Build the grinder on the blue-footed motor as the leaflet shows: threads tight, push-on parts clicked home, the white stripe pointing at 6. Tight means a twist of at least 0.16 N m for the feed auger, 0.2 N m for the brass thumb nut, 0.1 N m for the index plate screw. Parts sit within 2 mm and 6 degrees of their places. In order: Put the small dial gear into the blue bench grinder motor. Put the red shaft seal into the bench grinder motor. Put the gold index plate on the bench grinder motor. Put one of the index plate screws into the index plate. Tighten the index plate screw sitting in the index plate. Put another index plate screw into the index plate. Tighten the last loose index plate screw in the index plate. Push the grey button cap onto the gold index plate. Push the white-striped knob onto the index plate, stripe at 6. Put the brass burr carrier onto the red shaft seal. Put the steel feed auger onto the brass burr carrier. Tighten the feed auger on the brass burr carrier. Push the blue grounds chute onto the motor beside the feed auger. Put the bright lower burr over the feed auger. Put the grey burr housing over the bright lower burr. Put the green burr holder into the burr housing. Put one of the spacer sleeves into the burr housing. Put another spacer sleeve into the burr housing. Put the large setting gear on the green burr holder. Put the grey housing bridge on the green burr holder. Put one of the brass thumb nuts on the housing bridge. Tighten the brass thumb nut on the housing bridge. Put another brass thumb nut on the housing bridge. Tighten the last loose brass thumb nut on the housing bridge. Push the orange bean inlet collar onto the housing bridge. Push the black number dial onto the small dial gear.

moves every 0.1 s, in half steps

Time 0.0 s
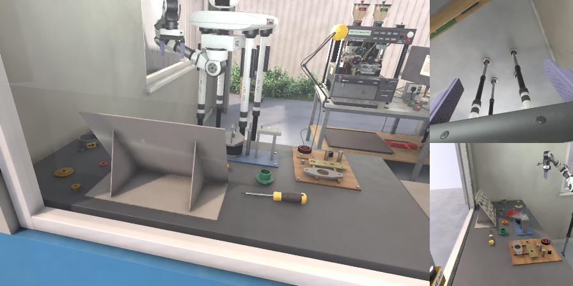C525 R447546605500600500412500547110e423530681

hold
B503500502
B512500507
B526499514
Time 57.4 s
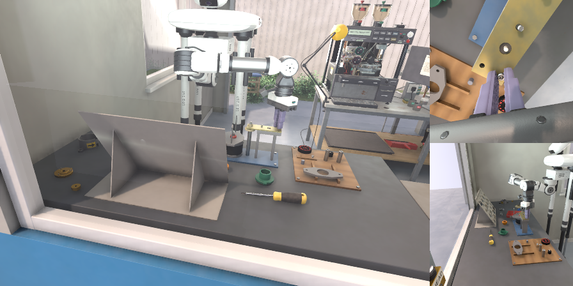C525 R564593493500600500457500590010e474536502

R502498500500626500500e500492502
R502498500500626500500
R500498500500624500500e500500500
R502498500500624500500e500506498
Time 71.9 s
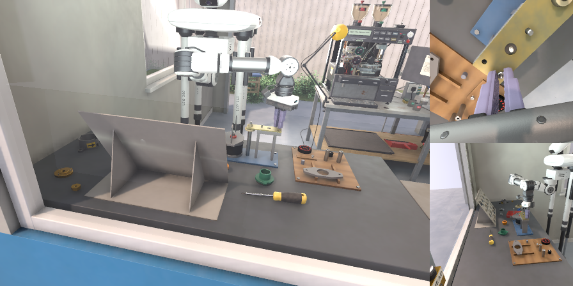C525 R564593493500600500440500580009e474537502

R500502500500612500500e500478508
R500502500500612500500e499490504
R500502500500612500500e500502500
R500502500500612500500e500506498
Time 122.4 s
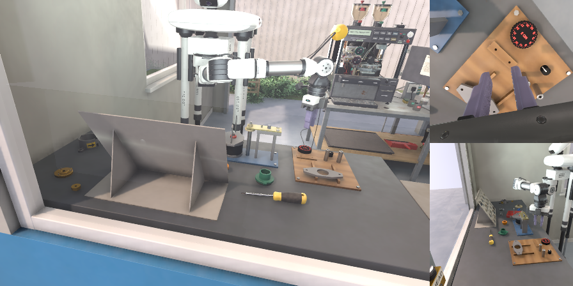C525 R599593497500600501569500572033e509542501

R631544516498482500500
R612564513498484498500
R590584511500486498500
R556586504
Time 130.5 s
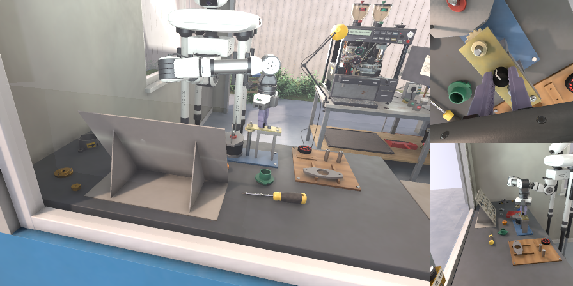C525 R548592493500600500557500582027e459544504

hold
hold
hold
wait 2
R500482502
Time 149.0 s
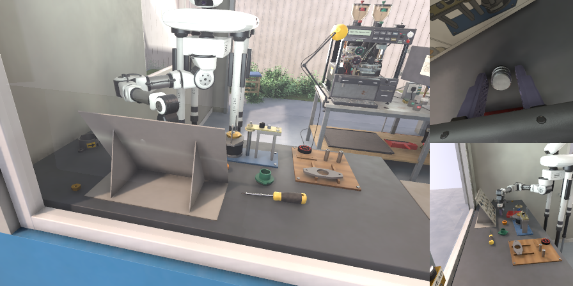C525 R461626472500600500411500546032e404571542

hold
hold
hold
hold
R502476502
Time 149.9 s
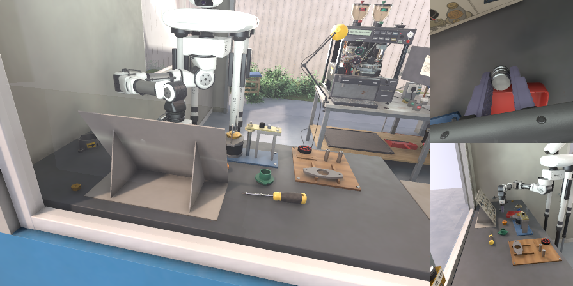C525 R469613476500600500403500525024e404565540

R613450550500410500500e528486446
R624454554500402500500e539472436
R626454553500402500500e546442432
R627454555502402500500e557442426
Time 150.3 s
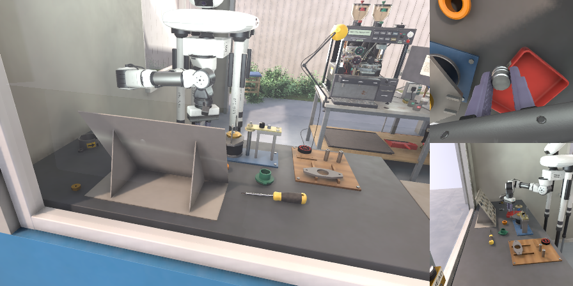C525 R494604487499600499409499458024e412558527

R624452554502402500500e568460420
R618458553502408498500
R607464547500416498500
R582478535500436500500
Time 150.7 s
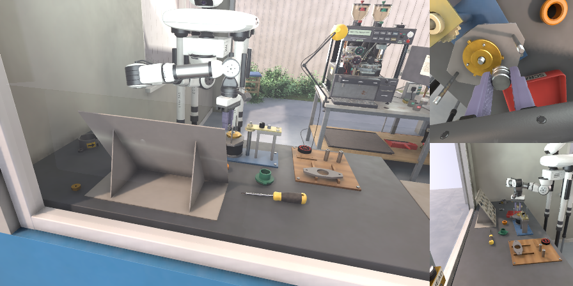C525 R517596497500600500452500412024e427552511

R555492522500458500500
R526504509502480500500
R509508504
R500506502
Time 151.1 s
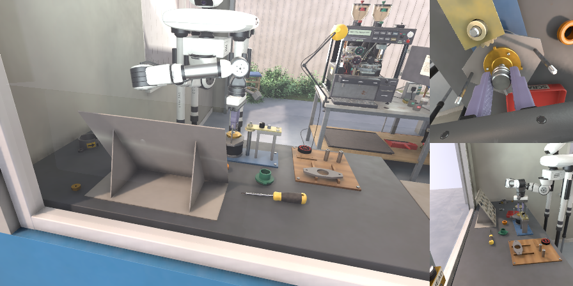C525 R522596499500600501464500407024e433552506

R500504500
hold
hold
hold
R498504498
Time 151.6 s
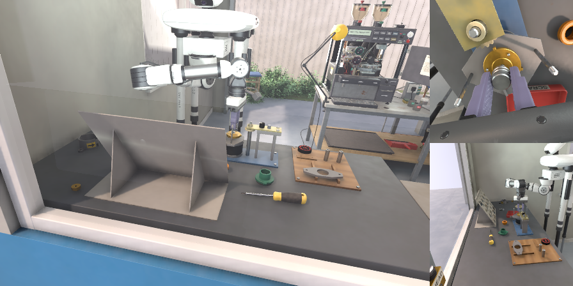C525 R522597499500600500464500407024e433552506

R498508498
R500512498
R500512500
R500510500
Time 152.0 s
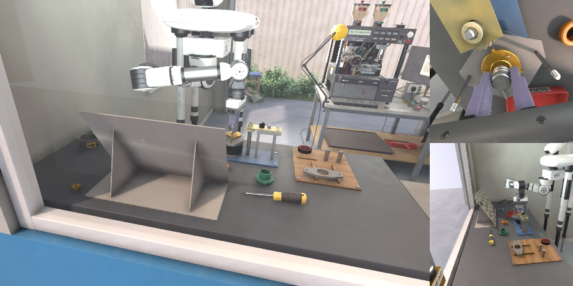C525 R522599499500600501464500407024e433554506

R500508500
hold
hold
R500504498500548500500
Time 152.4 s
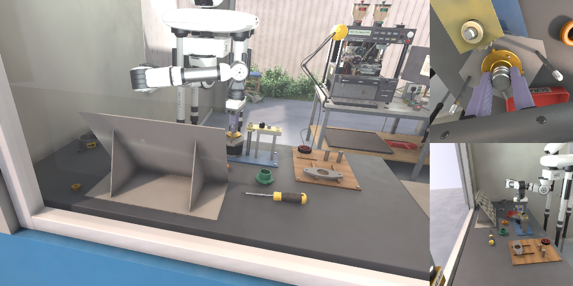C525 R522600499500600501464500407024e433554506

R500504498500596500500
R500504498498622500500
R500502498500624500500
R500502498500626500500
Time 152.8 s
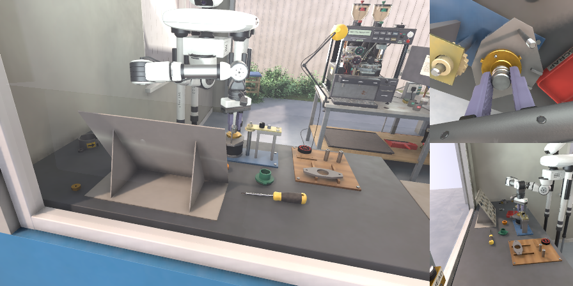C525 R522600499500600501406500466024e432548508

R500502500500626500500
R498502500500626500500
R498502500500624500500
R498502500500624500500
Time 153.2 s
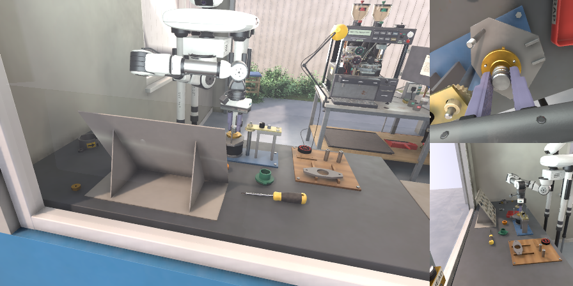C525 R522600499500600500414500550024e432540510

R500502500500624500500
R500502500500624500500e503480506
R500502500500624500500e500492502
R500502502500624500500e500500500
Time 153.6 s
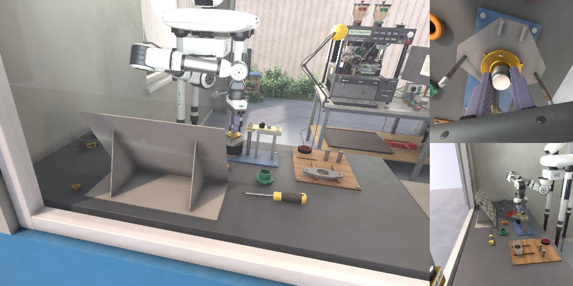C525 R522600499500600500473500596024e432534512

R500502502500624500500e500500500
R500500502500624500500e500504498
R500500502500624500500e499508496
R500500502500624500500
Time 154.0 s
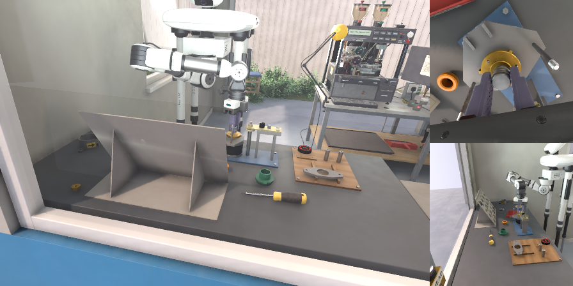C525 R522600499500600500556500583024e433535512

R500500502500624500500e500502498
R502500502500624500500
R502500502500624498500e499510496
R502500502500624498500e500502500
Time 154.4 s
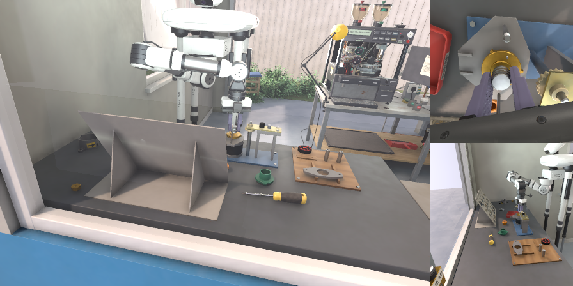C525 R522600499500600500600500510024e433534512

R502500500502624498500e500508498
R502500500502622498500e500498502
R502500500500622498500e501486506
R502500500500624498500e501492504
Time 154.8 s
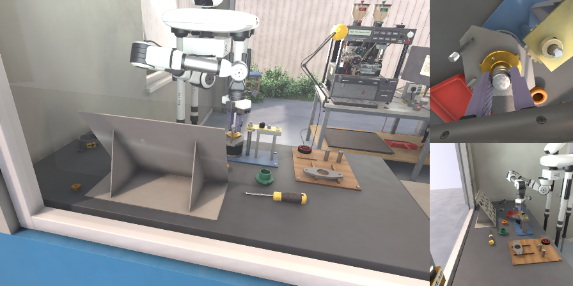C525 R522600499499600500572500430024e433533512

R502500500500616498500e500498502
R502500500500576498500
R502500500500532498500
hold
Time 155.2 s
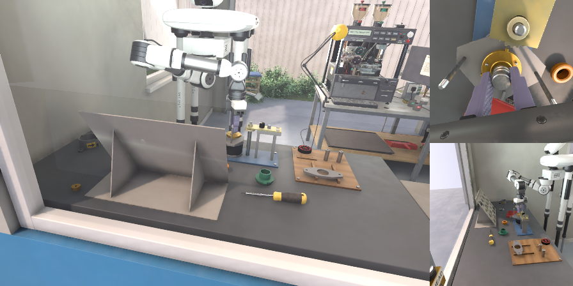C525 R522600499500600500523500403024e433532513

hold
R502500500500486498510
R502500500500470500506
R502500500500434500500e496530489
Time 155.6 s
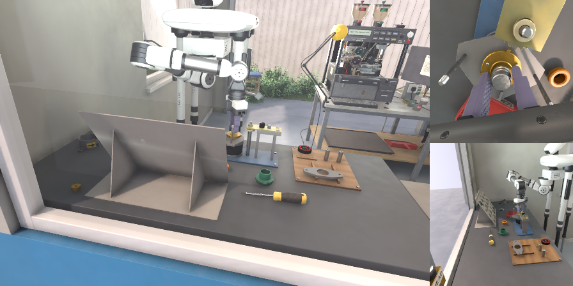C525 R522600499499600500532501405028e433533512

R502500500500398498500
R500500500500380498500
R500500500500378500500
R500500500498378500500e502542487
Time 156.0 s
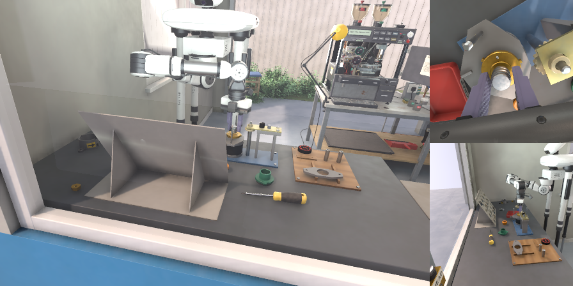C525 R522600499500600500589500454030e432541510

R500500500498376500500
R500500502500376500500
R500500500500378500500
R500500500500378500500e504542489
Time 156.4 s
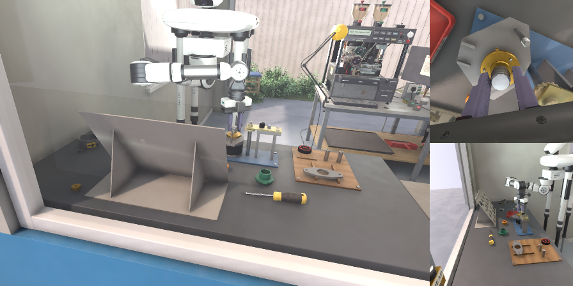C525 R522600499500600500588500548030e432549508

R498502500500378500500
R500500500500376500500
R500500500498376500500e500492502
R500500500498378500500
